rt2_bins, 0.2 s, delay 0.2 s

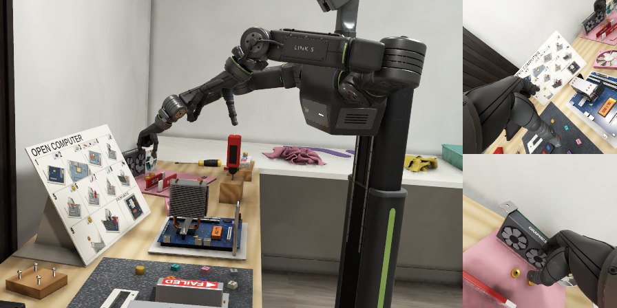R 588 -424 119, 0 0 -100, 84 -54 0, 21, tips 13 16 104, 13 63 105, 6 37 63, -8 34 56, -18 33 50. L 494 294 351, 0 0 -100, -87 50 0, 81, tips 13 10 103, 18 -89 104, 3 -90 105, -11 -90 102, -24 -88 86. Base. Camera 731 1451 513, -23 -95 -20, -97 23 6

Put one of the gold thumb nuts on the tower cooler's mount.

0 128 128 108 128 128 128 189 128 128 128 128 128 128 128 128 128 128 128 128 128 128 128 128 128 128 128 128 128 0 128 128 128 128 128 128 128 128 128 128 128 128 128 128 128 128 128 128
